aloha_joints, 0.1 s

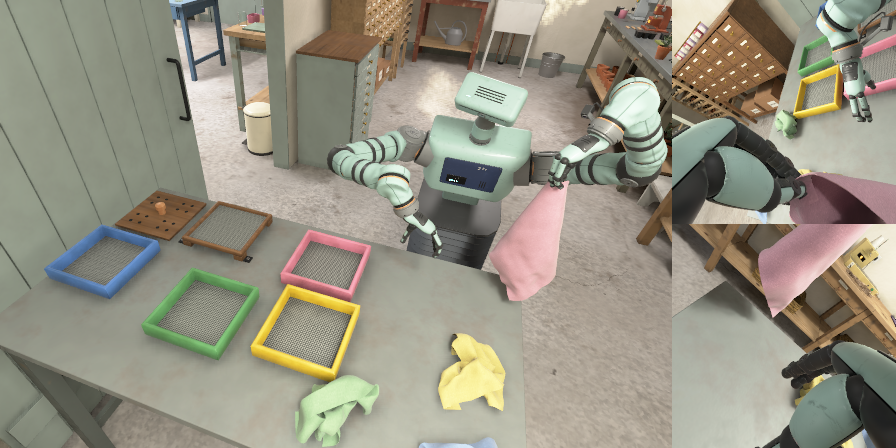R joints 101 60 -55 87 138 -89 -3, 587 -102 159, 0 0 -100, 17 99 0, 79, tips 13 -7 104, 18 85 105, 3 85 106. L joints 132 62 -55 70 146 -119 44, 561 153 409, 0 0 -100, -70 71 0, 0, tips 15 -37 104, 17 -47 105, 4 -38 104. Torso joints 110. Base. Camera 1404 -91 858, -74 -22 -63, -32 94 4
[2.307, 1.085, -0.957, 1.221, 2.555, -2.076, 0.766, 0.00, 0.015, -0.037, 0.104, 0.017, -0.047, 0.105, 0.004, -0.038, 0.104, 1.758, 1.039, -0.965, 1.518, 2.403, -1.551, -0.050, 0.98, 0.013, -0.007, 0.104, 0.018, 0.085, 0.105, 0.003, 0.085, 0.106, 0.110, 0.000, 0.000, 0.000]

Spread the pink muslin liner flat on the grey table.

[2.329, 1.075, -0.961, 1.189, 2.557, -2.090, 0.768, 0.00, 0.017, -0.067, 0.087, 0.016, -0.027, 0.095, 0.004, -0.030, 0.099, 1.768, 1.033, -0.965, 1.501, 2.402, -1.557, -0.050, 0.98, 0.013, -0.007, 0.105, 0.018, 0.085, 0.106, 0.003, 0.085, 0.105, 0.110, 0.000, 0.000, 0.000]
